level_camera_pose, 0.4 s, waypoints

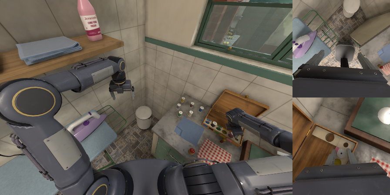R 623 674 290, 49 87 -11, -21 0 -98, 35. L -143 447 423, 0 100 0, 100 0 4, 110. Base. Camera 741, 0 73 69, 100 0 0
R656669322549587489479500402035 L464612356500600500600500504110 B500500500

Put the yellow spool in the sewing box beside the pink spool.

R638633329543590508508505400035
